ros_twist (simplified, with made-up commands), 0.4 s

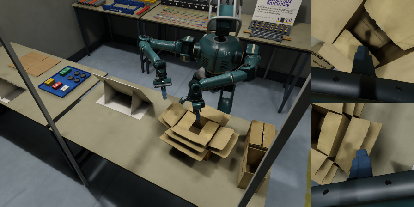R 476 -244 251, 41 29 -86, 36 -92 -14, 0. L 553 -11 215, 22 23 -95, -93 -24 -27, 0. Base. Camera 1436 93 1170, -67 -28 -69, -35 93 -4

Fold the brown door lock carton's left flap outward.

right_twist: {linear: {x: 0.000, y: 0.000, z: 0.000}, angular: {x: 0.00, y: 0.00, z: 0.00}}
right_gripper: {position: 0.000}
left_twist: {linear: {x: -0.042, y: 0.011, z: -0.009}, angular: {x: 0.02, y: 0.01, z: -0.02}}
left_gripper: {position: 0.000}
cmd_vel: {linear: {x: 0.000, y: 0.000}, angular: {z: 0.000}}
